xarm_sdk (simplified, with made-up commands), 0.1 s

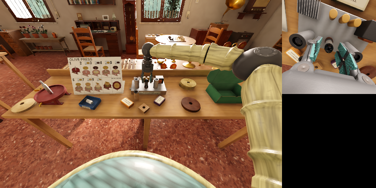R 733 228 126, 0 1 -100, 38 -92 -1, 52. Camera 127 31 562, 68 28 -68, 38 -93 0
arm.set_servo_cartesian([732.8, 227.8, 125.7, -179.6, -0.4, 22.6])
arm.set_gripper_position(392)

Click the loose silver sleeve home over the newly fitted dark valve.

arm.set_servo_cartesian([727.8, 229.9, 159.5, -179.6, -0.4, 22.6])
arm.set_gripper_position(452)
